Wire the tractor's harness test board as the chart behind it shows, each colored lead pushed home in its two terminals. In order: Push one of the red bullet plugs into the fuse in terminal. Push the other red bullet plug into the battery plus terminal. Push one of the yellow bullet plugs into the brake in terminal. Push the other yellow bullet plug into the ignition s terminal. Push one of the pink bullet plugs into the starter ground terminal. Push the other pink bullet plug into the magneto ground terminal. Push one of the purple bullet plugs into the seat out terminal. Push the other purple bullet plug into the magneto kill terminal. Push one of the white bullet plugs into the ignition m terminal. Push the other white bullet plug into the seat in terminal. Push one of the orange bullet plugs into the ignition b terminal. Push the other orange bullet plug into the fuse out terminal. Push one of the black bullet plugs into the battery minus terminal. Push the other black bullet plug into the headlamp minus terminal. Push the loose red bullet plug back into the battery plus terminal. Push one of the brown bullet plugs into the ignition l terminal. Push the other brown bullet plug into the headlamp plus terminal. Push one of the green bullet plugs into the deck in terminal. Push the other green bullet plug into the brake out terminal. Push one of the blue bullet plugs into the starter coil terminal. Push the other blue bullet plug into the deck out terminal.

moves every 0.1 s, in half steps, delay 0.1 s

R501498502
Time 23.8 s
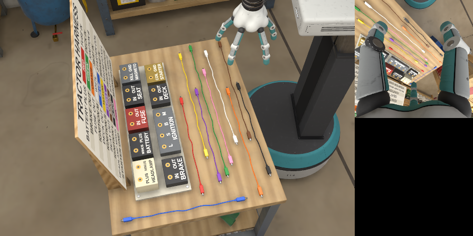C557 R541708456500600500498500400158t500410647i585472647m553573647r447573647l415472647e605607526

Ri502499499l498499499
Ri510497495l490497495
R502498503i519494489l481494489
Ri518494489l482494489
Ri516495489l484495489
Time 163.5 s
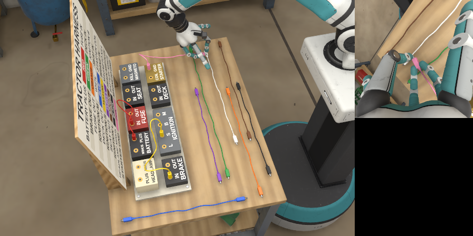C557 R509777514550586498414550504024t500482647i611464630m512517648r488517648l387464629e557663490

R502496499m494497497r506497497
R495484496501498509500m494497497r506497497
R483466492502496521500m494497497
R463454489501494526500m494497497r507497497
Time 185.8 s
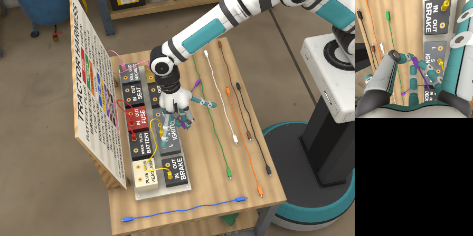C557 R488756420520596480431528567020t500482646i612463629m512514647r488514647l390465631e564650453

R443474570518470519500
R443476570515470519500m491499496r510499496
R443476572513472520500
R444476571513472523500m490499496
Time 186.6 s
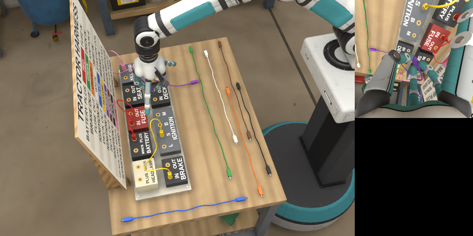C557 R459746453489599503405489529020t500482646i612463629m512514646r488514647l390465631e562651460

R440486572507472524500m489499497
R439498567505472525500
R440512557502472525500r512499496
R453540537502472525500
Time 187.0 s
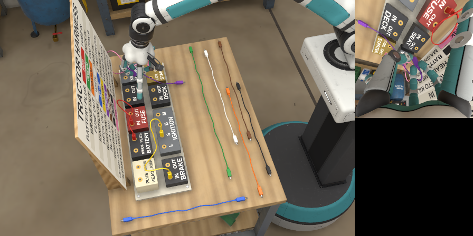C557 R446746465473596503404473510020t500482646i612463629m512514647r489514647l389465631e560654466

R470572513501472526500m488499496
R486580500499472527500l496498496
R496570498498472526500
R502548499497478521500r512499495l497499497
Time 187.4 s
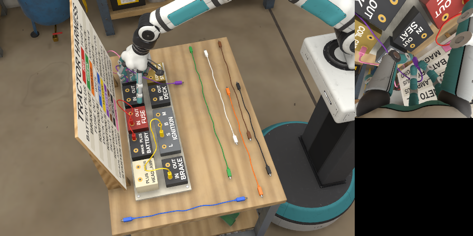C557 R441762467456590495411456490020t500482646i612463629m512515647r489514647l388463630e558656468

R504528502498484516500m487498495r513499495l500500499
R504512502498490508500
R503504501l499500499
Rl498499498
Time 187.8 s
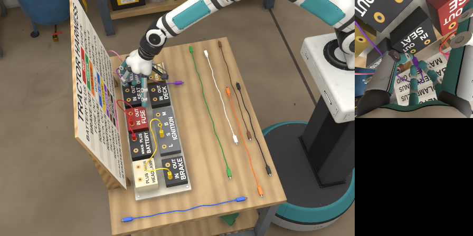C557 R441766467450586490415449483020t500482646i612463629m511514647r489514647l390464632e558656470

Rl498499498
Rm486498495l496499496
Rr514499495
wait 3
R502498499
Rm485498494r514498495
hold
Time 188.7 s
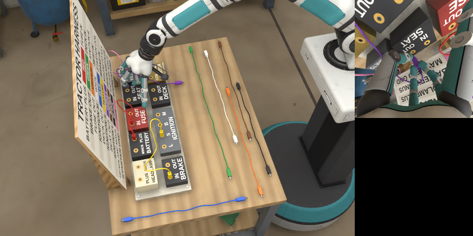C557 R441766466451586490415450483020t500482646i612463629m511514647r489514647l389464631e558656470

R503498501r515498495
hold
R500500500
R493508497m485498494
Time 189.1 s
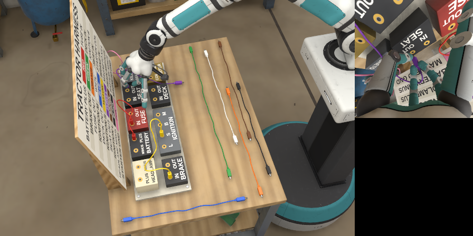C557 R441766466451586490415450483020t500482646i612463629m511514647r489514647l389464631e558657470

R488514496
R492512498
R500508500m484498494r516498494
R503506501
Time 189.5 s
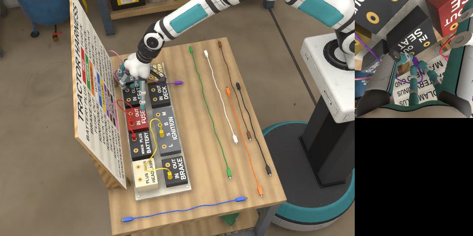C557 R439769466451586490415450483020t500482646i612463629m511514647r489514647l389464631e556659469

hold
R507504503
R508502502501500497500
R507500500503500486500
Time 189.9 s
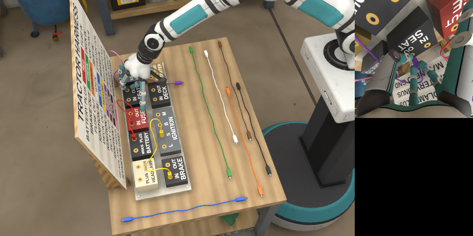C557 R439769466451586490415450483020t500482646i612463629m511514647r489515647l389464631e556659469

R506498501505500475500r517498493
R504498502504500471500m483498493
R504498502506500469500
R504498502506500469500m483497493
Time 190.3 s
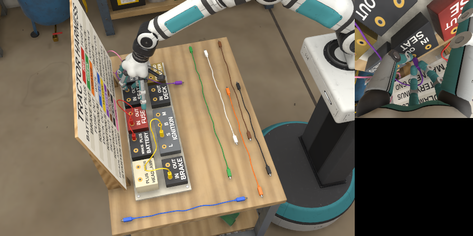C557 R440769466466594493408465482021t500482646i612463629m511516647r489516647l389464631e552665469

R504498502506500469500m483496493r517496493
R504498502506500469500r517495492
R506498501506500474500m483495493
R506500501504502485500
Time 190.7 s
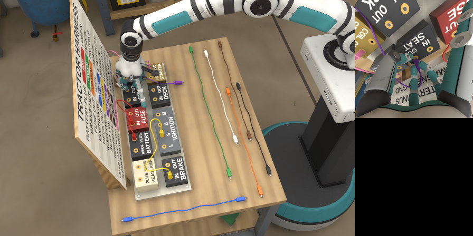C557 R440768466487599497403487481021t500482646i612463629m510515647r489516647l389464631e546678467

Rr518494492
hold
Rm483495492
hold
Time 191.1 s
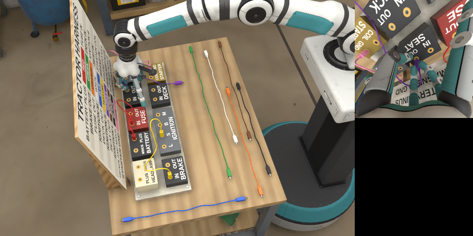C557 R441768466491600499402491481021t500482646i612463629m511515647r489516647l389464631e545679467

Rr518493491
R504504502m483494492
R504506502
hold
R506508501r518493491
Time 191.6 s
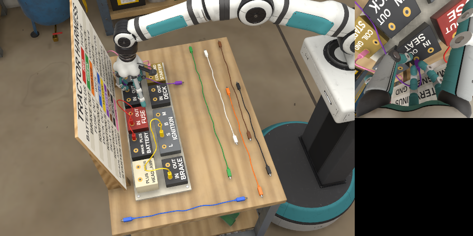C557 R441768466491600499402491481020t500482646i612463629m511515647r489515647l389464631e545679467

R507508503m482495492
R507508503r519493491
Rm482495492
R504510502
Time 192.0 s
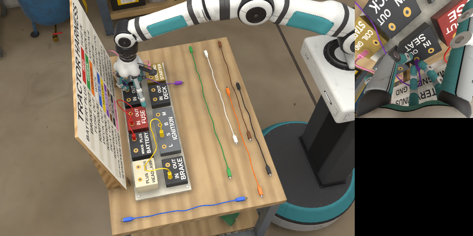C557 R441768466490600499402490481020t500482646i612463629m511514647r489514647l389464631e545679467

hold
hold
Rm481496492
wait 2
R507510503r519494491
R507512503
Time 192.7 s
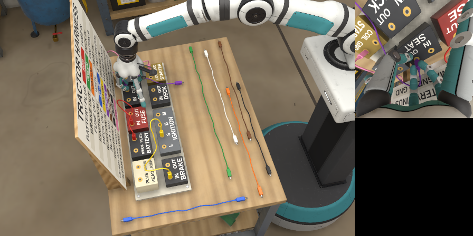C557 R441769466490600499402490481019t500482646i612463629m511514646r489514646l389464631e545679467

R507512503
R506514501m480497492
R506516501
Rr519495491
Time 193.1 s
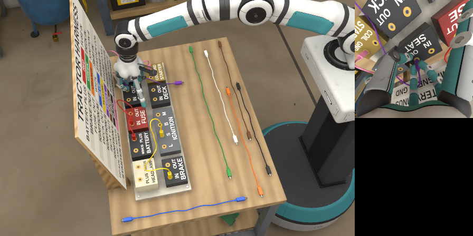C557 R441769466490600499402490481019t500483646i612463629m511513646r489513646l389464631e545680467

R507516503
R507516503
Rm480498493
R507516503m480499493r520497492
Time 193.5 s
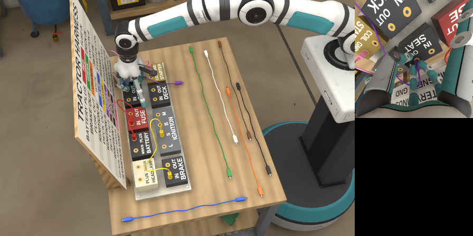C557 R441769466490599499402490481018t500483646i612463629m511513646r489513646l389464631e545680467

hold
Rm479499493
Rm479500493
Rr520498493
hold
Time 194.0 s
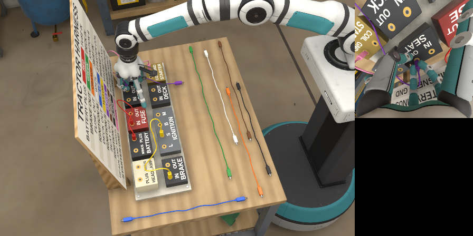C557 R441769466490599498402490481018t500483646i612463629m511513646r489513646l389464631e545679467

hold
Rm479501494r520499493
hold
Rr521499493
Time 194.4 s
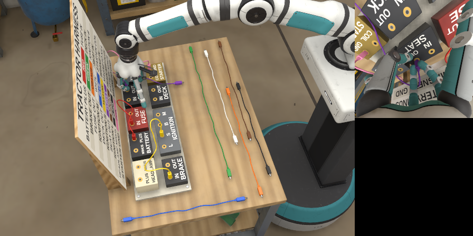C557 R441769466490599499402490481019t500483646i612463629m511513646r489513646l389464631e545679467

R504518502
Rm478501493
Rm478501493
R504514502r521499492
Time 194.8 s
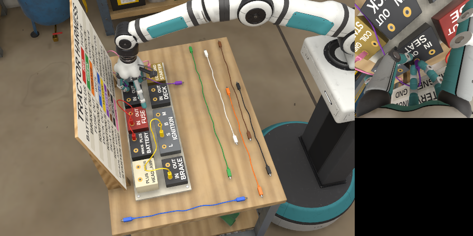C557 R441770466490600499402490481019t500483646i612463629m511514647r489514647l389464631e545680467

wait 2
R507514503
hold
R507514503
R507514503r521500492
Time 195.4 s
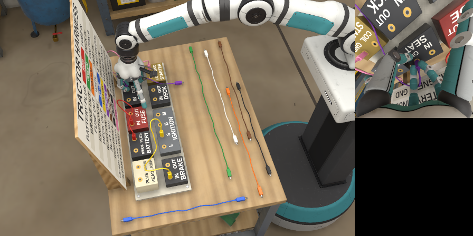C557 R441770466490599499402490481019t500483646i612463629m511514647r489514647l389464631e545680467

Rm477502492
hold
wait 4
R504504502
R504496502
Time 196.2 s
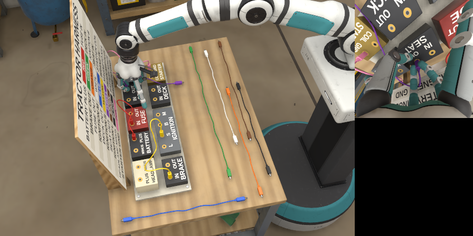C557 R441770466491600499402491481020t500483646i612463629m511515647r489515647l389464631e545680467

R504494502r522499492
R502492503m477501492
R502492503
Rm476499491r522497491
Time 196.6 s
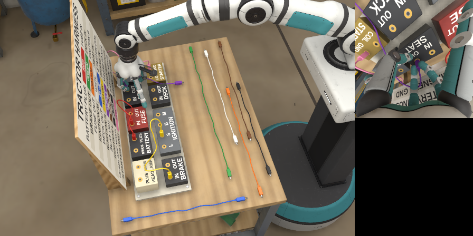C557 R441769466492600499402491481022t500483646i612463629m511517648r489517648l389464631e545679467

Rr522496490
Rm476498490r522495490
R504496502t500498500m477498490r521496490
R509502503t500495500m479501490r519499490
R515506504t500492500m482504490r516502490
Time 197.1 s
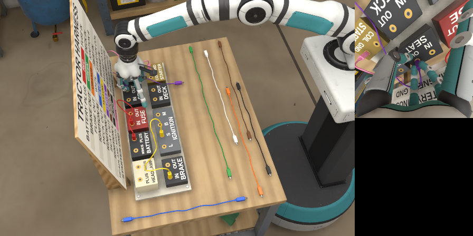C557 R442769467492600499402491481024t500482646i612463629m511517648r489517648l389464631e546678467

R515506504t500490500m485508490r514505490
R512504504t500489500m489510491r510507491
R511502505t500489500m491511492r507509493
R511500505t500491500m492512494r506510495
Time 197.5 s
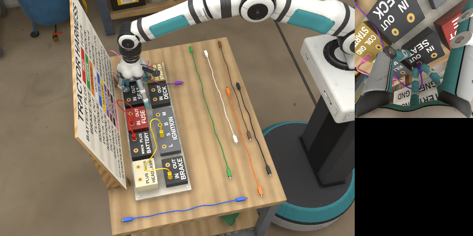C557 R444771467491600499402491481044t500470646i612463629m512528644r488527644l389464631e547676468

R509498503t500494500m495508497r503506497
R508496504m497505499r501504499
R507496503m498502500r500501500
R509498503m499501501r499500501
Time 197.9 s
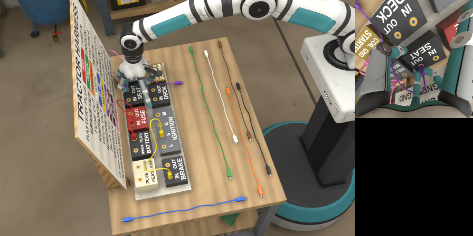C557 R446771468492600499402492481060t500462646i612463629m513536642r488535642l388464631e548674468

R509498503m500500502r498499502
R509498503m501498502r497498503
R508500502m502497502r495497503
R506500501m502496502r493496503
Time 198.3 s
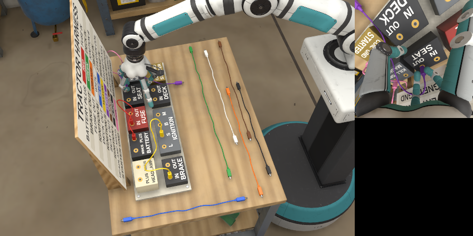C557 R447771468491600499402491481061t500462646i612463629m514537644r485535645l388464630e548672468

Rm506496502
R503500501m507496501r496498501
R506496501
R507490503
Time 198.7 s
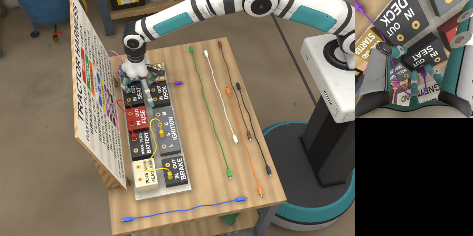C557 R448771468492600499402491481060t500462646i612463629m520532646r478531647l388464630e549672468

R506476501
R506470501
R503476501
hold
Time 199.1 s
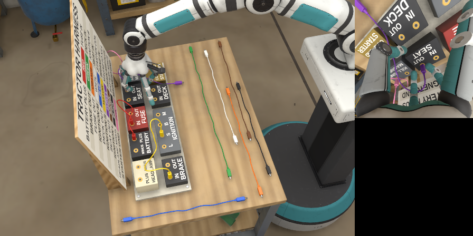C557 R448766468491600499402491481060t500462646i612463629m522531646r478531647l388464630e550669468

hold
hold
R504476502499498496500t500501500m500499500r501498500l499499499
R504452502500496490500t500505500m498496500r503495500
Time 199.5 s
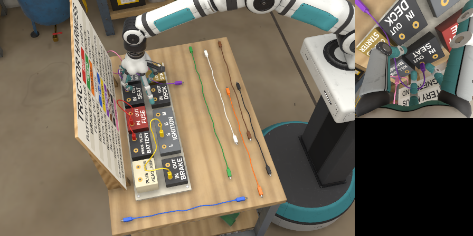C557 R448766468492600499402492481060t500462646i612463629m522531646r478531647l388464630e550669468

R508432504502498489500t500508500m496493500
R517422508502498489500t500505500m495492500r503496500
R539426519502498489500t500505500m497497500r503496500
R561448529502498489500t500501500m499499500r501498500
